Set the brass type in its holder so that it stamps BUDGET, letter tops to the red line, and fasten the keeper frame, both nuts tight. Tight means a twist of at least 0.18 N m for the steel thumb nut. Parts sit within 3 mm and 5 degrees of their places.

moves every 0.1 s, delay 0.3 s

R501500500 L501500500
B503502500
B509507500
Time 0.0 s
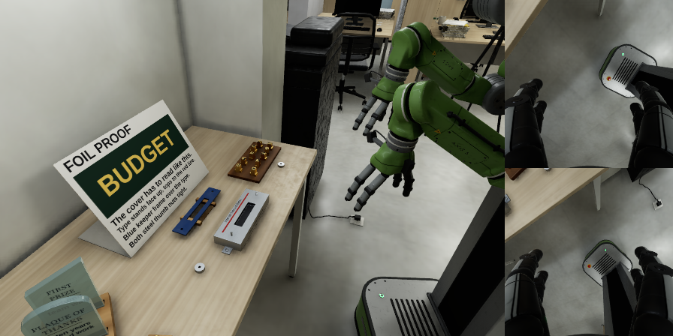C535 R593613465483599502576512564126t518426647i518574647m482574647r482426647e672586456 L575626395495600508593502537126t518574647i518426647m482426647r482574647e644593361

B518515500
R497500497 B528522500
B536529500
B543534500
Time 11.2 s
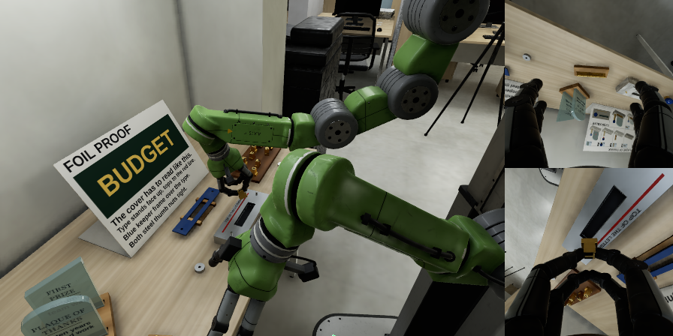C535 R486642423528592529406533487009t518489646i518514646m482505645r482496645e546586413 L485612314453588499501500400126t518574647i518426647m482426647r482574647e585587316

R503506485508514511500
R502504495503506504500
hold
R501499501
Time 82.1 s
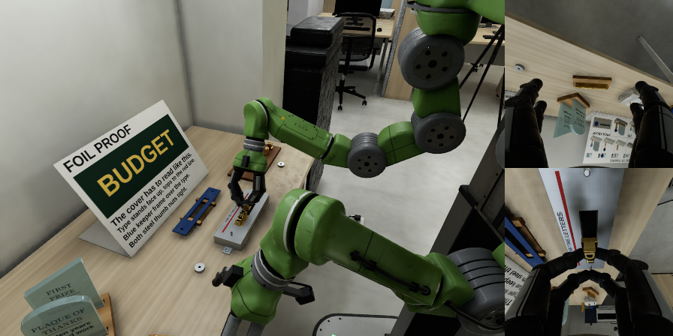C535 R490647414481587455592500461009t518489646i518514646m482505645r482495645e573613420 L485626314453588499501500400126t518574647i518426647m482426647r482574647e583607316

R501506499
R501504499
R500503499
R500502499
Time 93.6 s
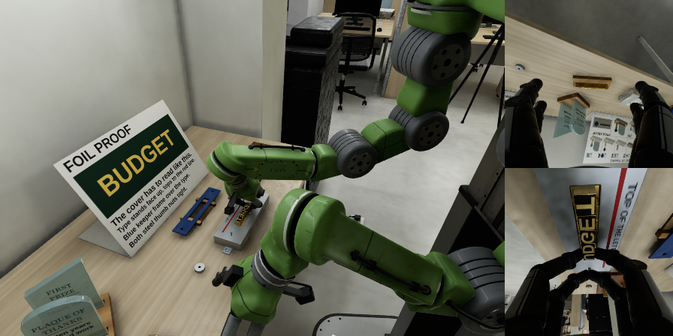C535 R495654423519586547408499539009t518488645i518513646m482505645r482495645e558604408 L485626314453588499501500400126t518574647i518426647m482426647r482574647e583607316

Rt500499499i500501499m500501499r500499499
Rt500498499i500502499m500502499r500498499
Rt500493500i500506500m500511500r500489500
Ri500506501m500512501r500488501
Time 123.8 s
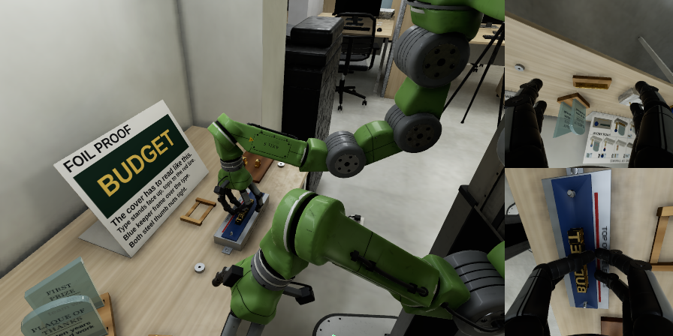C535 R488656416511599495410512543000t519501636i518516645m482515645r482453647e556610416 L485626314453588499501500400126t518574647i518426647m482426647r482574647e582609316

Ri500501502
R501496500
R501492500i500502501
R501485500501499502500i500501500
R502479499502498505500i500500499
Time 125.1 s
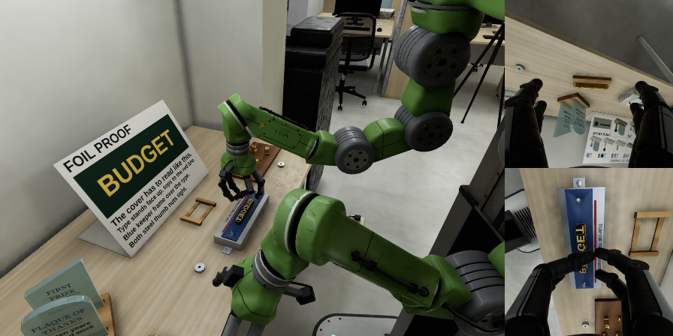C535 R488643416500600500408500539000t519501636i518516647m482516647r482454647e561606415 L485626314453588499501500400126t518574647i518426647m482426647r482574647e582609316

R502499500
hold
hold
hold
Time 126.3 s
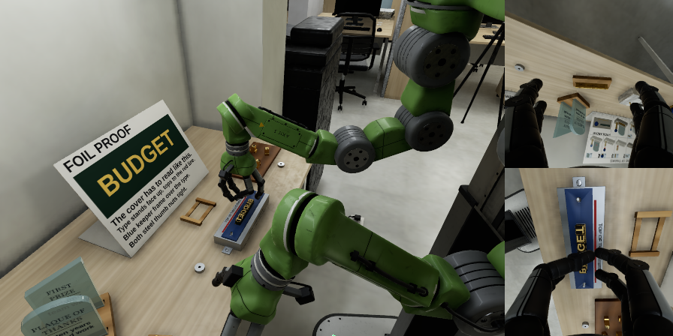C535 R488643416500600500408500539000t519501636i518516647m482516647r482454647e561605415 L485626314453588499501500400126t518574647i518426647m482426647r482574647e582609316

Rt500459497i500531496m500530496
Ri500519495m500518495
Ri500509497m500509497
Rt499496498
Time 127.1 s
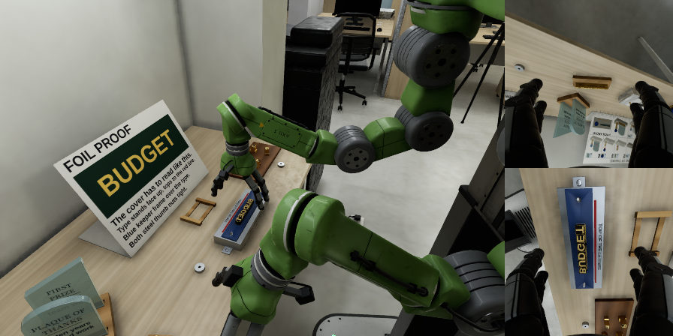C535 R488643416500600500408500539126t519427647i518573647m482573647r482427647e561605415 L485626314453588499501500400126t518574647i518426647m482426647r482574647e582609316

R506500522500465500500t500509499i500489499m500489499r500511499 L482505532501481492500t500490500i500511500m500511500r500489500
R507501526500457500500t500505499i500490499m500489499r500511499 L490509538502476490500t500493500i500511500m500511500r500489500
R508501527500453500500t500504500i500489500m500489500r500511500 L489514541504474490500t500494500i500511500m500511500r500489500
R508501525500452500500t500505500i500488500m500488500r500512500 L484519541505474490500t500495500i500511500m500511500r500489500
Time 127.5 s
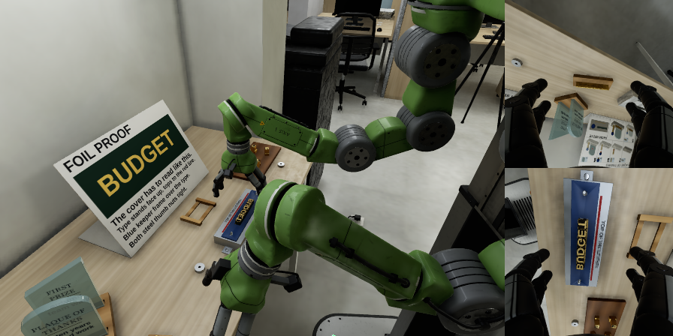C535 R488643418500600500404500528115t518436647i518567647m482567647r482433647e561604416 L482627317456590496508500400119t518567647i518433647m482433647r482567647e574607317

R508502524500452500500t500506500i500487498m500487497r500513497 L481524541506474491500t500494500i500511500m500511500r500489500
R508503523500453500500t500508500i500488494m500488493r500512493 L480528541507474491500t500493500i500511495m500511495r500489495
R509503521500453500500t500508500i500487488m500487487r500513487e508487504 L481533542508474492500t500492500i500511491m500511491r500489491
R511503520500452500500t500509498i500488486m500488487r500512487e507491504 L482534542509474493500t500491499i500512485m500512485r500488485e480502511
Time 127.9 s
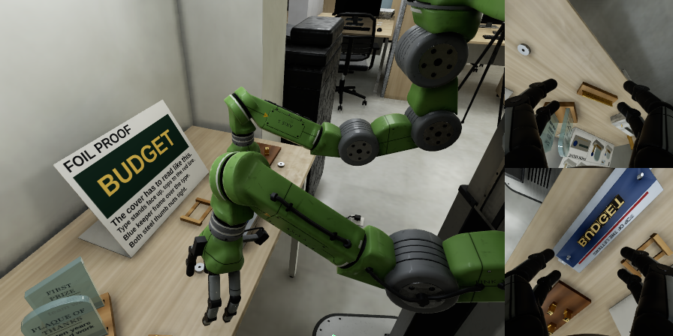C535 R491644430500600500410500457091t518444647i518551647m482551647r482449647e565602419 L475633335475596487546500411092t518556647i518448647m482448647r482552647e559603324

R513504520501452500500t500509494i500489490m500490491r500510491 L482528541510474494500t500491495i500511488m500511488r500489488
R514505520501453500500t500509490i500497495m500497496r500503496e506503503 L483523539510476495500t500491492i500509493m500509493r500491493e479496509
R514505520500453500500t500510487i500498499m500497499r500503499 L487530530508482497500t500491489i500503498m500503498r500497498
R515505520500452500500t500511490i500498500 L493540518506488498500t500489488i500503499m500503499r500497499
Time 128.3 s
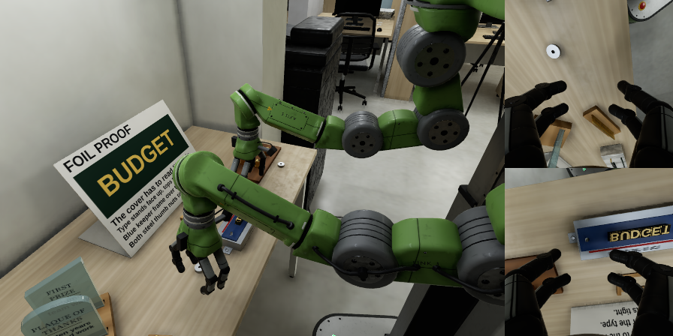C535 R494646440500600499459499409063t518455646i518533635m482533634r482467634e568598421 L467647353492599490577499436066t518547647i518464638m482464638r482536638e542601333

R517504519501452500500t500507497i500498500 L497526508t500490492
R519503519501453500500t500502504i500490497m500491497r500509497 L500509501t500496500i500505498m500505498r500495498
R520501520501453500500t500495503i500499500m500499500r500501500 L501500499502500502500t500497503i500514495m500514495r500486495
R520500522500452500500t500500497m500501501r500499501 Lt500504501i500500501m500500501r500500501
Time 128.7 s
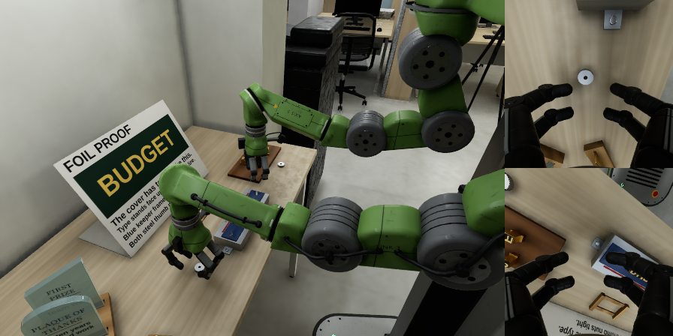C535 R500648448500600499527499404044t518468632i518529631m482528631r482472631e572597422 L461660367501600498592498460046t518533635i518472631m482472631r482528631e532600338

R520499523500452500500t500502495 Lt500500497i500496502m500496502r500504502
R521499524501452500500t500504497 Lt500498497
R521500525501452500500m500501500r500499500 Lt500497498
R521499526501452500500t500502500
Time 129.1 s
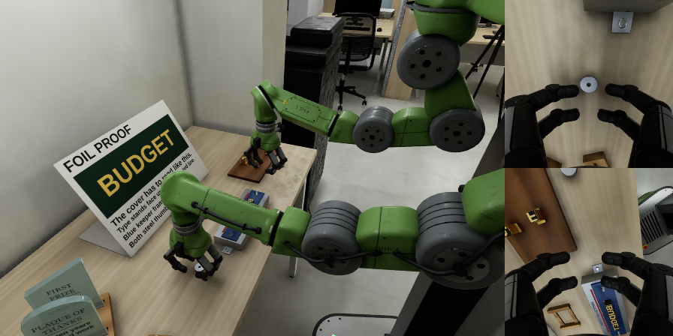C535 R508649457500600499583500444040t518468634i518525630m482525630r482475630e576595422 L461662368500600500592500461032t518529634i518480628m482480628r482520628e533602338

R522499528501452500500
R522501529501453500500
R521507530500452499500
R519515529500455499500 L501500499
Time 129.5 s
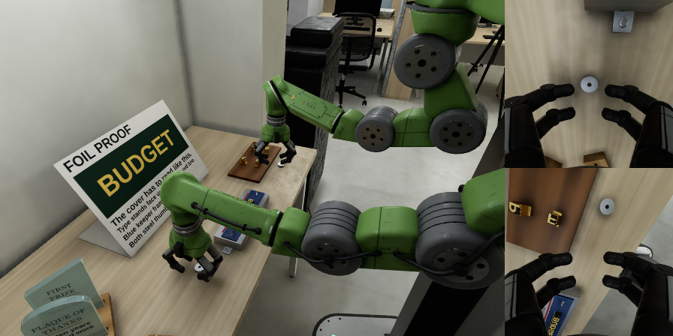C535 R517649469500600500599500511038t518472631i518526631m482526631r482473631e579595423 L461663368500600500592500461037t518527631i518474631m482474631r482526631e533602338

R514528522501466500500
R509536513501479501500
R505525505501490500500
hold
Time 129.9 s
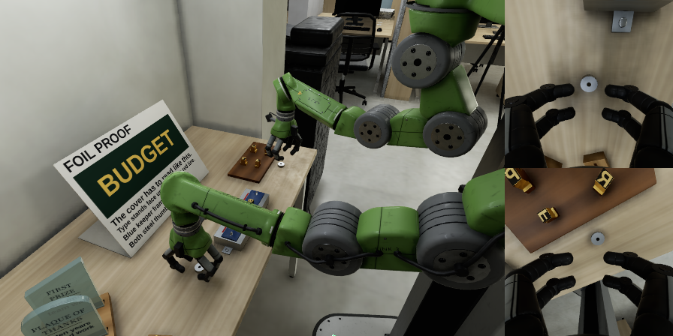C535 R524651480500600499575500566037t518473631i518526631m482527631r482473631e579595427 L461663368500600500592500461038t518527631i518474631m482474631r482526631e533602338

hold
hold
hold
hold
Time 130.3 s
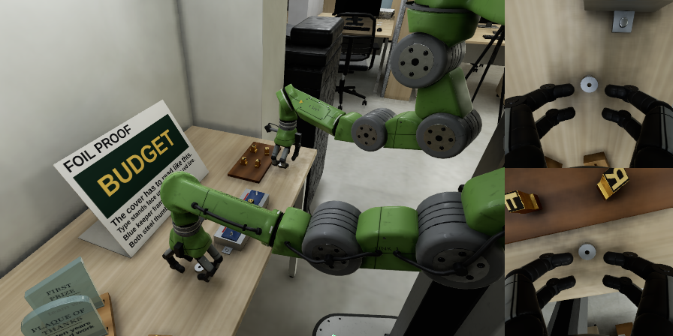C535 R528663485500600500555500584037t518473631i518526631m482527631r482473631e579598428 L461663368500600500592500461038t518527631i518474631m482474631r482526631e533602338

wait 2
R500504498 L500503498
R500508497500499501500 L500507498500501500500
R500511498e500510500 L500510499e498500500
R501510499 L501510499500500500500e498501501
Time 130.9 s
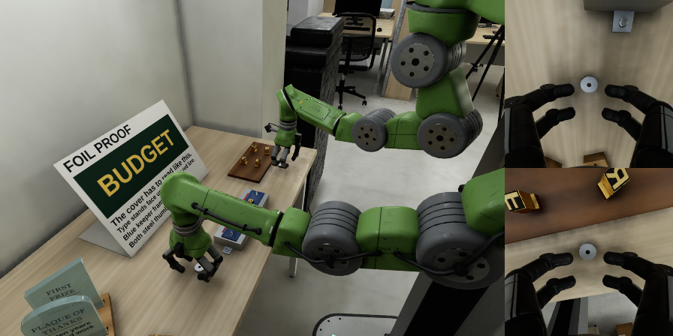C535 R527662485500600500555500583037t518473631i518526631m482527631r482473631e579598428 L461663368500600500592500461038t518527631i518474631m482474631r482526631e533602338

R501507499 L501507499
R501503499 L501503499
R501501499500500500500 L501501499
hold
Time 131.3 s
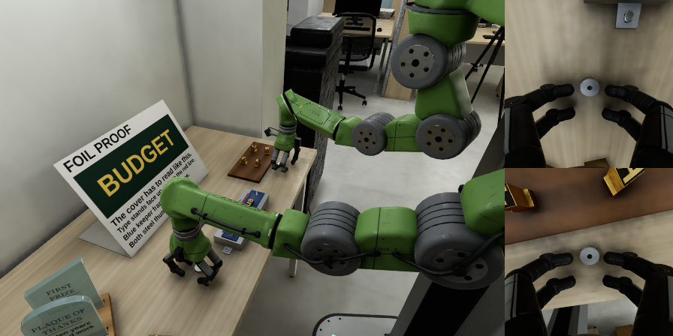C535 R527666485500600500554500584037t518473631i518526631m482527631r482473631e580602427 L461666367500600500592500460038t518527631i518474631m482474631r482526631e532602338

hold
hold
hold
hold
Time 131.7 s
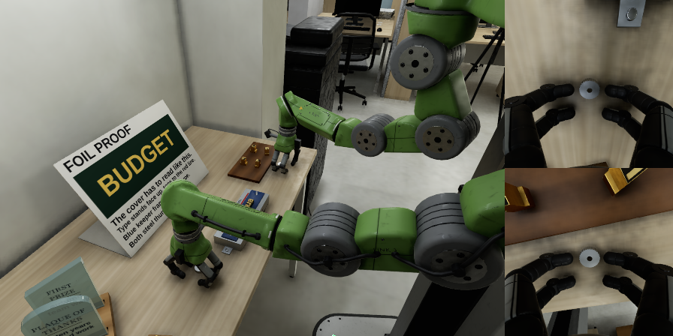C535 R527668485500600500554500584037t518473631i518526631m482527631r482473631e579602428 L461668367500600500592500460038t518527631i518474631m482474631r482526631e532603338

L501498499
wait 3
Rt500505500i500495500m500495500r500505500 Lt500493500i500505500m500505500r500495500
hold
Ri500495500m500495500r500505500 Li500505500m500505500r500495500
Rt500502500i500495500m500495500r500505500 Li500505500m500505500r500495500
Rt500502500i500495500m500495500r500505500 Lt500499500i500505500m500505500r500495500
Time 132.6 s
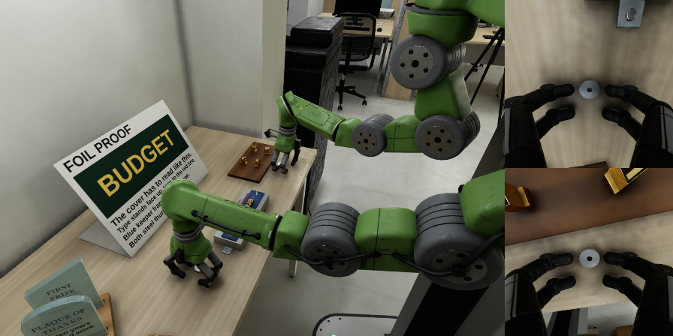C535 R527668485500600500554500584037t518473631i518526631m482527631r482473631e579602428 L461668367500600500592500460037t518527631i518474631m482474631r482526631e532603338

Rt500503500i500495500m500495500r500505500 Lt500498500i500505500m500505500r500495500
Rt500503500i500495500m500495500r500505500 Lt500500499i500499500m500505500r500495500
Rt500499500i500500499m500495500r500505500 Lt500502500i500499500m500505500r500495500
Ri500501500m500495500r500505500 Lm500505500r500495500
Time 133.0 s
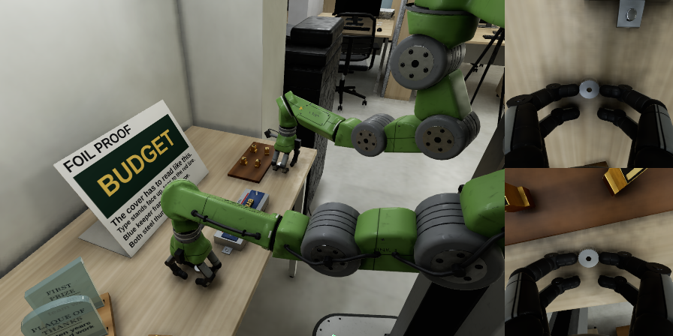C535 R527668485500600500554500584026t518478631i518520631m482520631r482480631e579602428 L461668367500600500592500460024t518520631i518480631m482480631r482520631e532603338

Rm500495500r500505500 Lt500501500m500505500r500495500
Rm500495500r500505500 Lm500505500r500495500
Rm500495500r500505500 Lm500505500r500495500
Rm500495500r500505500 Lm500505500r500495500
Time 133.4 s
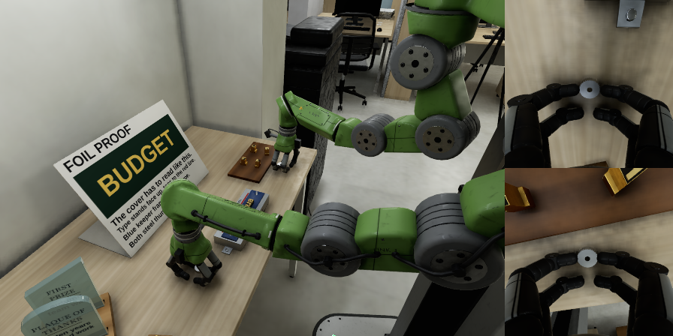C535 R527668485500600500554500584023t518479631i518518631m482513631r482486631e579602428 L461668367500600500592500460025t518521631i518480631m482487631r482513631e532603338

Rm500495500r500505500 Lt500497500i500501500m500503500r500497500
Rt500510496i500489495m500491494r500509494 Lt500490497i500511495m500509494r500491494
Rt500506500i500497500m500497500r500503500 Lt500484493i500521489m500518487r500482487
Rt500504499i500497499m500496498r500504498 Lt500481489i500527483m500523481r500477481
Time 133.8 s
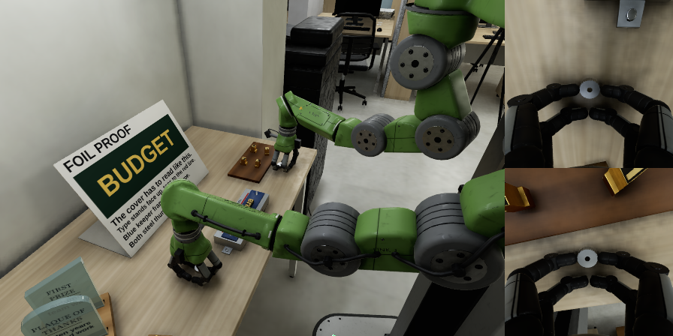C535 R527668485500600500554500584024t518478631i518519631m482508631r482492631e579602428 L461668367500600500592500460025t518522631i518480631m482492631r482508631e532603338

Rt500509496i500487493m500487492r500513492
Rt500515491i500478486m500478483r500522483 Lt500482489i500527483m500524482r500476482
Rt500518489i500474483m500476480r500524480
R501497499 L501497499
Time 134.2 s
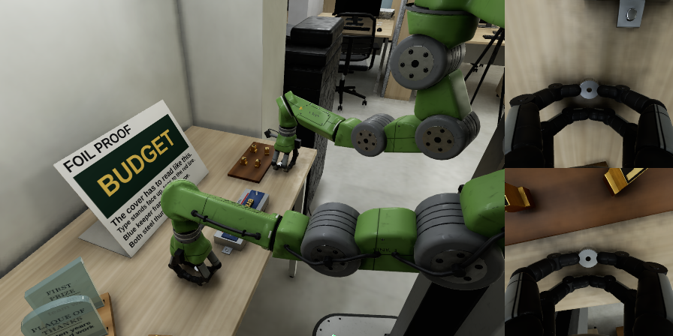C535 R527668485500600500554500584020t518482631i518518631m482506631r482494631e579602428 L461668367500600500592500460019t518517630i518482630m482494630r482506630e532603338

R501493499t500518489i500473482m500474479r500526479 L501494499
R501486499r500526480 L501487499
R501478499m500475481 L501478498
R499472496500506500500 L505472503500498500500
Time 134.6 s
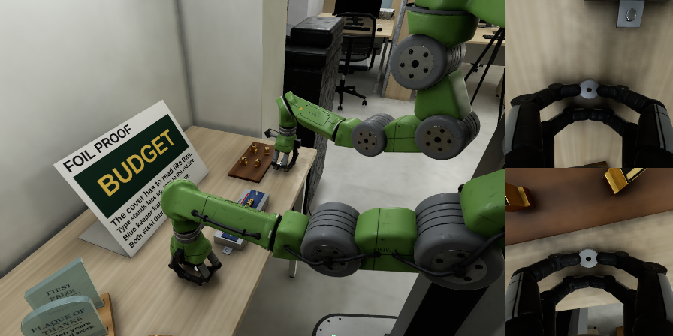C535 R527668485500600500554500584018t518483630i518517631m482506631r482494631e580602427 L461667367500600500592500460018t518517631i518482631m482495629r482505629e532603338

R496470489500517500500 L513470511500494500500
R491474481500529500500 L522474520500489500500
R487483474499540500500 L529483528500485499500
R484491472499546500500 L534493533500482499500
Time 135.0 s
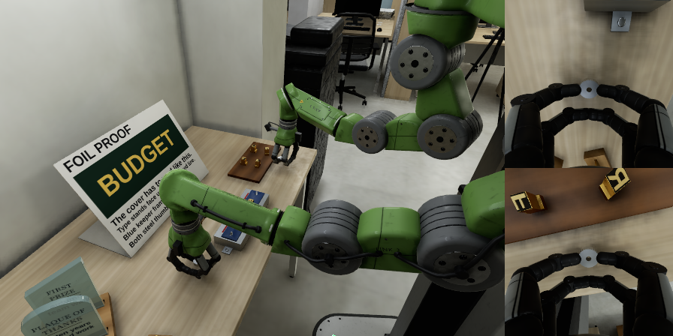C535 R527660484500600500557500582018t518483631i518517631m482505630r482495630e580599427 L461660368500600500592500461018t518517631i518482631m482495629r482505629e533601338

R483497472500549500500 L535500534500482499500
R482499473500549500500 L530504529500484500500
R482499474499549500500 L521507520500489500500
R482499476499549500500 L513507511500494499500
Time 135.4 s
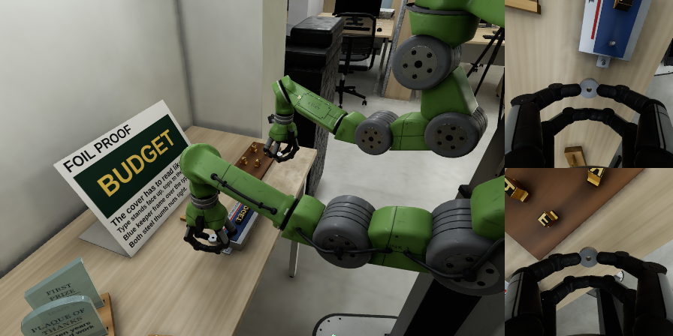C535 R522652475499600500591500542018t518483631i518517631m482505631r482495630e580599424 L472652379500600500598500481018t518517631i518482631m482495629r482505629e539602342

R482499477500549500500
R483499478500549500500
R484499479500549501500
R485499480500549501500
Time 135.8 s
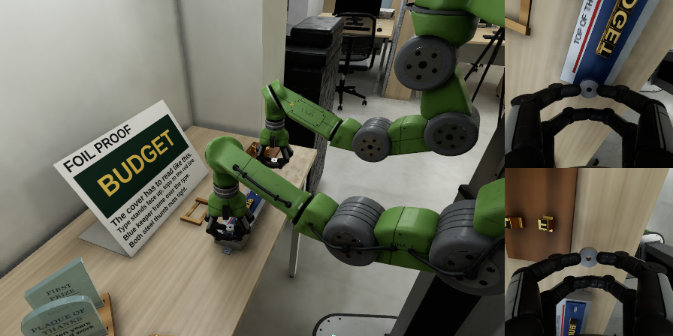C535 R514652464500600500596500471018t518483631i518517631m482505631r482495630e578604423 L482655388500600499600500498018t518517631i518482631m482495629r482505629e544605345

R487499481500549500500
R488499482500549500500
R488499482500549500500
R490499482500549501500
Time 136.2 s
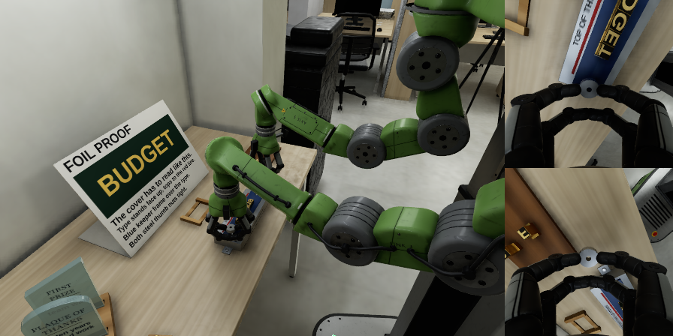C535 R507652456500600501560501420018t518483631i518517631m482505631r482495630e574608423 L482655389500600500600500498018t518517631i518482631m482495629r482505629e544605345

R491499482500549501500e494502498
R493500482499549500500e496498497
R494501481499549500500e497499497
R496504483500542500500
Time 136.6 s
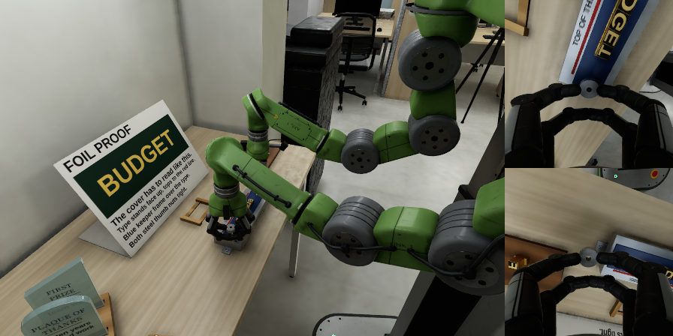C535 R501652448500600501483501401018t518483631i518517631m482505631r482495630e570612422 L482655389500600500600500498018t518517631i518482631m482495629r482505629e544605345

R498506488500530500500
R499506492500517501500
hold
hold
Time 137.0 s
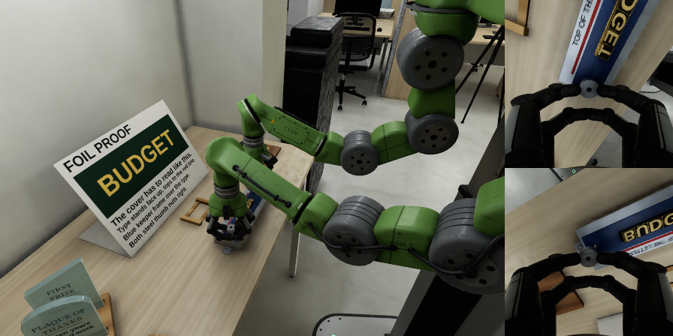C535 R498653441501600500425501434018t518483631i518517631m482505631r482495630e569612421 L482655389500600500600500498018t518517631i518482631m482495629r482505629e544605345

hold
R501502500 L502502499
R501504501499500500500 L502505499501499501500
R501504501 L501505499
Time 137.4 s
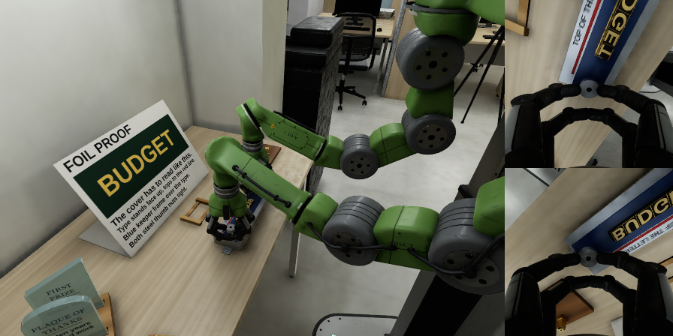C535 R497655439500600500416500446018t518483631i518517631m482505631r482495630e569614420 L482655389500600500600500498018t518517631i518482631m482495629r482505629e544605345

R501504500 L501504499
R501504499 L501503499
R501503499 L501503499
R501501499 L501502499
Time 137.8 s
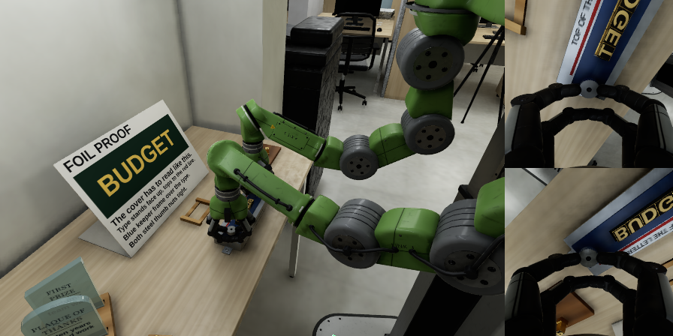C535 R497657440500600499416500446018t518483631i518517631m482505631r482495630e569615421 L482657389500600500600500499018t518517631i518482631m482495629r482505629e545606344

R501501499501503500500 L501501499500502500500
R503500500501518500500 L499501499500512500500
R506500501500534500500 L497501500500522500500
R507499501500542500500 L496501500500527500500
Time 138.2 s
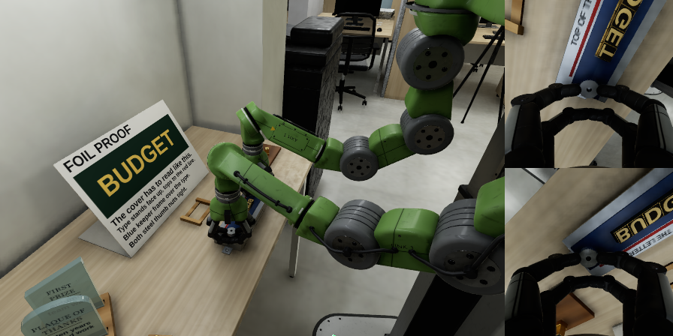C535 R497658440500600499415500447018t518483631i518517631m482505631r482495630e569616421 L482658389500600500600500499018t518517631i518482631m482495629r482505629e545607344

R507499500500543500500 L496500500500528500500
R508499499500543500500e504504499 L497500501500528500500
R507499498500540500500e504502499 L497500501500526500500
R505499498500526500500e502501499 L498500501500516500500
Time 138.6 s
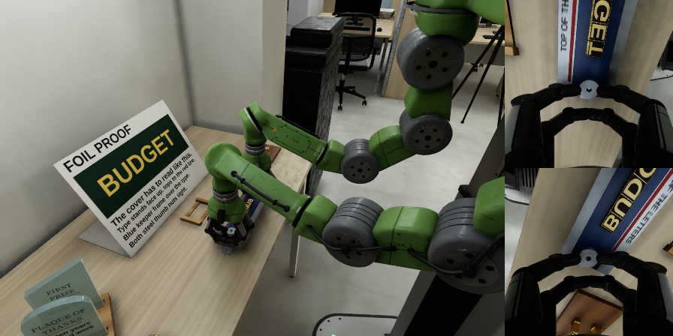C535 R499658440500600500400500493018t518483631i518517631m482505631r482495630e570618421 L481658389500600501595500468018t518517631i518482631m482495629r482505629e544606345

Re500500500 L500500500500506501500
hold
hold
R501499499500500500500t500514492i499478488m500480486r500520486 Lt500486491i500521487m500518487r500482487
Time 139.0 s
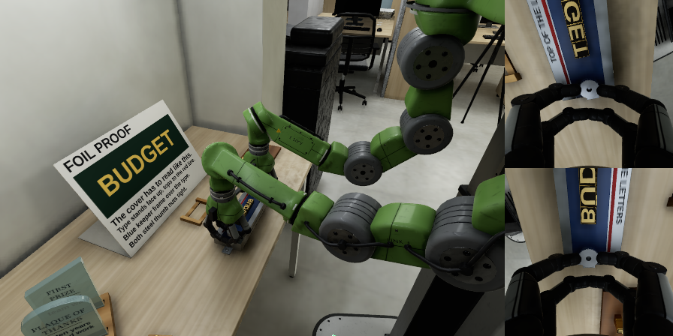C535 R502658440500600500407500537018t518483631i518517631m482505631r482495630e572620420 L479658390501600501582500442018t518517631i518483631m482495629r482505629e543604346

Rt500505498i500492497m500492496r500508496 Lt500495497i500508496m500507496r500493496
Rt500499500i500500501m500499500r500500501 Lt500501500i500500501m500500501r500500501
Ri500501500m500501500r500499500 Lt500501500i500499500m500499500r500501500
Rt500498499i500502499m500501499r500499499 L501500499t500502500i500498500m500499499r500501499
Rt500498499i500502499m500502498r500499498 Lt500502500i500498500m500498499r500502499
Rt500495500i500505499m500506499r500494499 Lt500505500i500495500m500494500r500506500
Rt500491501i500510500m500516500r500484500 Lt500508499i500490499m500484500r500516500
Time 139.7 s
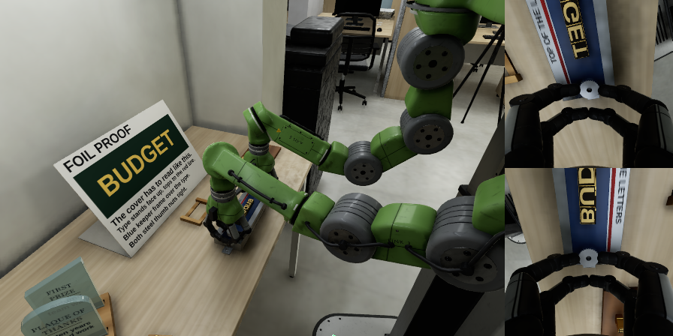C535 R502658440500600499408500538021t518482631i518519632m482507632r482493632e572620420 L479658390500600501581501441022t519519631i518481632m482493631r482507630e543604346

Rt501495500i500507500m500515500 Lt500505500i500493499
Rt501500499i500503500r500489500 Lt500501500i500498500r500511501
Ri500498500 Lt500498500i500502500
Rt500502500i500496500 Li500503500m500498501
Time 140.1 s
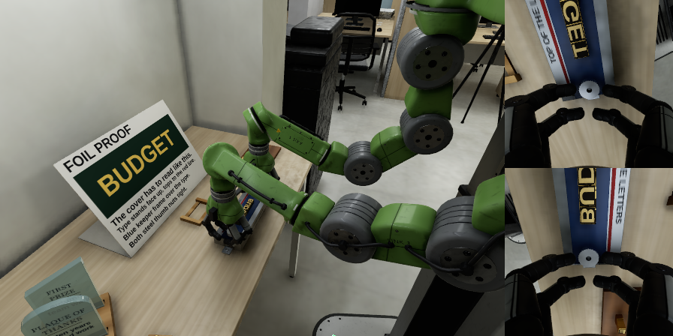C535 R502658440500600499408500538031t518476631i518524631m482513631r482487631e572620420 L479659390500600501581501442032t519524631i518476631m482487630r482513630e543604345

Ri500497500
Li500502500
R501499501 L502499500
R504500508 L507500507
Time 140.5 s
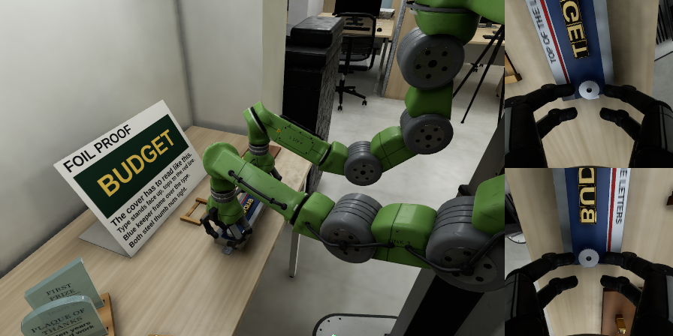C535 R502658440500600499408500538032t519476630i518525631m482523630r482476631e572620420 L479658390500600501581501442033t519524630i518475631m482476630r482524631e543604345

R506500515 L510500514
R499499513 L502499514
R489499505 L491499508
R487499494 L487500497
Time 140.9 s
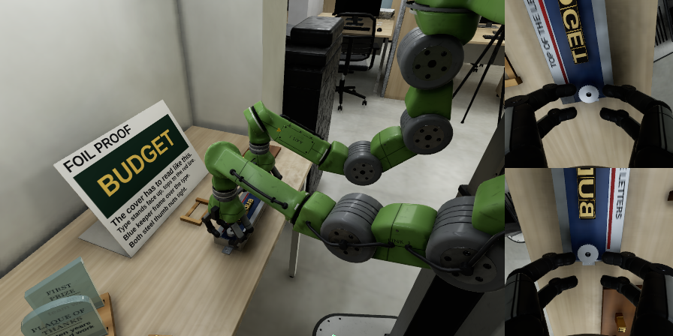C535 R502659442500600499408500538031t519476631i518524631m482524630r482476631e572620420 L481659392500600501581501442032t519524630i518476631m482476631r482524631e543604346

R491500485 L488500487
R488499477 L483499482
R483499476t500505499 L477499480t500496500
R494499481t500507498 L489500481
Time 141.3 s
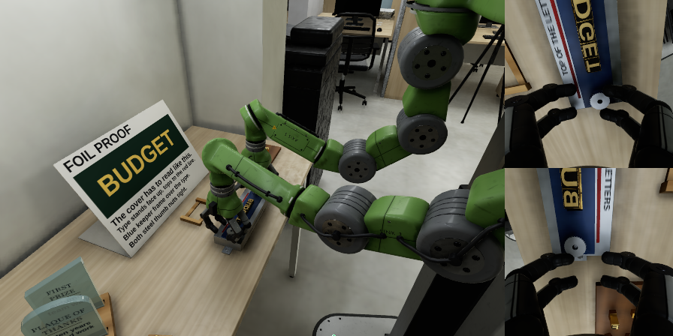C535 R499658445500600500407500538034t518473631i518524631m482524630r482476631e569619422 L479659395500600500581500442033t519526631i518476631m482476631r482524631e541602349

R512501488t500508497 L509501484t500491498
R523500492t500502499 L522501488t500498499
R525498497t500499500 L523497494
R519498505 L519497502t500502500
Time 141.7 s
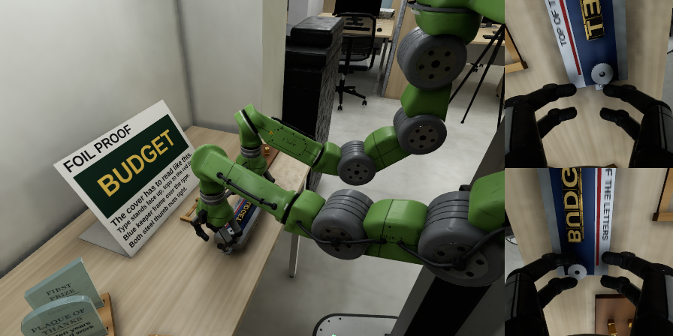C535 R496659436500600500407500538031t518477631i518524631m482524630r482476631e567619420 L474659387500600501581501442032t519524631i518476631m482476631r482524631e538602346

R511500513 L513499510
R512501519 L517502516
R517501521i500493498 L522502517i500507497
R506500518i500489497e500492503 L511500517i500511497e506504502
